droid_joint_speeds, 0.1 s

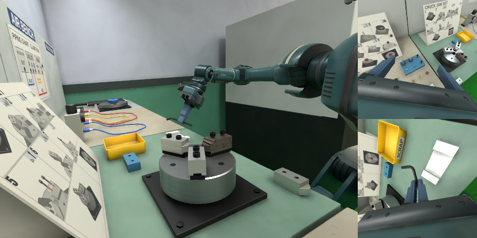R joints 73 82 -69 117 -98 61 78, 477 -335 87, 53 21 -82, -52 -69 -51, 5. L joints 55 79 -2 127 -87 90 17, 393 318 318, 76 -25 -60, -40 -91 -13, 110. Torso joints 317. Base. Camera 624 343 263, -19 -95 -24, -98 21 -6

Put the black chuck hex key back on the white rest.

[-0.26, 0.16, -0.09, -0.21, -0.12, -0.16, 1.38, 1.00, -0.03, 0.01, 0.02, 0.00, 0.00, -0.01, -0.01, 0.00, 0.000, 0.000, 0.000, 0.00]
